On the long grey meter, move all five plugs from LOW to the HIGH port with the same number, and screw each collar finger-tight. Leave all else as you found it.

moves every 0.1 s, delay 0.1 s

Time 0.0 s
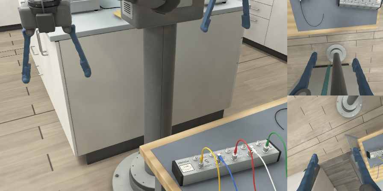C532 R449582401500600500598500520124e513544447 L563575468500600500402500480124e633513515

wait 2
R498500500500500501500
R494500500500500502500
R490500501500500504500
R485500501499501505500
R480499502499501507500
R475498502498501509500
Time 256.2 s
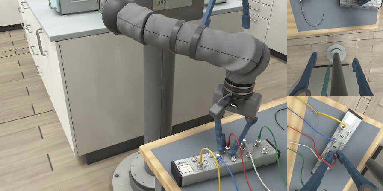C532 R552628388500600500416500554011e485554437 L563575468500600500402500480124e633512515

hold
hold
R500497499500490500500
R500490499500472500500
R500478499500452500507
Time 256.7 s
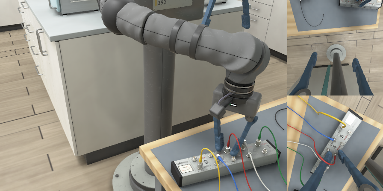C532 R552627388500600500411500546021e485554437 L563575468500600500402500480124e633512515

R500464500500439500500
R498454498500440500500
R495447495500451500500
R488453486500467500500
R478468474500482500500
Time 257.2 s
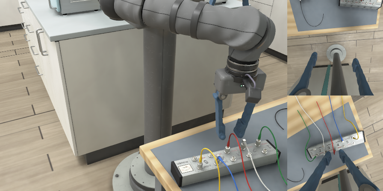C532 R551613387500600500402500481028e484545437 L563575468500600500402500480124e633512515

R474491470
R478511474
R487524484
R494528492
R498523497
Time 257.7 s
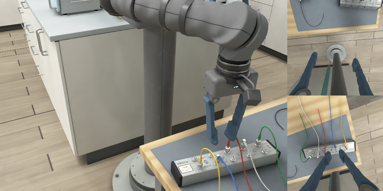C532 R543611378500600500404500471028e484542437 L563575468500600500402500480124e633512515

R500515499
hold
hold
hold
hold
R500510501500503500492
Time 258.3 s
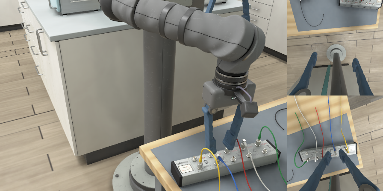C532 R543616378500600500404500471028e484545437 L563575468500600500402500480124e633512515

R500520501500508500500
R500528500500522500500
R500527500500538500500
R500522500500553500500
R500516500500560500500
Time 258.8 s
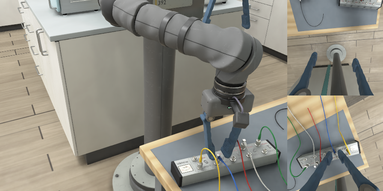C532 R543624378500600500400500496020e485551437 L563575468500600500402500480124e633512515

R499510500500552500500
R500506500500538500480
R500503500500522500500
hold
R500503500
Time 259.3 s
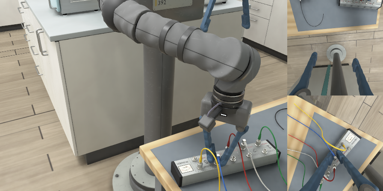C532 R543627378500600500413500549010e485553437 L563575468500600500402500480124e633512515

R500503500500498500500
R500503500500481500500
R500503500500462500500
R500504500500444500500
R500505500500433500500
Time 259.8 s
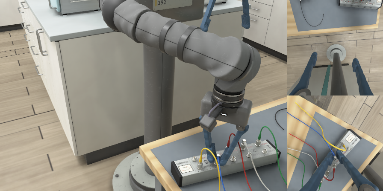C532 R543627378500600500408500540008e485552437 L563575468500600500402500480124e633512515

R500505500500428500500
R500505500500426500500
R500506500500426500500
R500506500500427500500
R500506500500438500500
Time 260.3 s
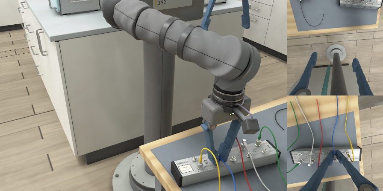C532 R543626378500600500413500451006e485550437 L563575468500600500402500480124e633512515

R500506500500452500514
R500506500500470500500
hold
hold
hold
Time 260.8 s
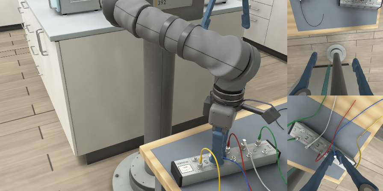C532 R543627378500600500457500410020e486550437 L563575468500600500402500480124e633512515

hold
R500500500500503500500
R500500500500518500500e499504500
R500500500500537500500e499506500
R500500500500555500500
